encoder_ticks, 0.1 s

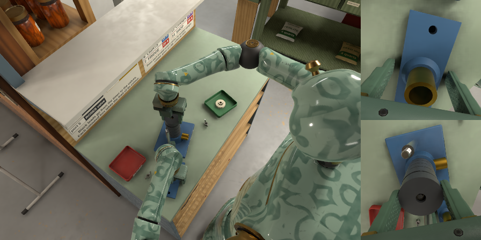R joints 89 12 -90 79 -129 107 -83, 500 -28 164, 0 0 -100, -90 -43 0, 57. L joints 46 29 -67 107 89 -119 42, 381 115 12, 0 0 -100, -91 -42 0, 76. Torso joints 394. Base. Camera 126 295 942, 38 -37 -85, -76 -65 -5
3064,2189,1023,2944,584,3260,1107,57,2568,2382,1285,3266,3060,697,2522,76,394,0,0,2048

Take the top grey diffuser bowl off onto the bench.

3103,2192,1029,2950,604,3289,1095,50,2567,2382,1285,3267,3058,698,2522,76,394,0,0,2048
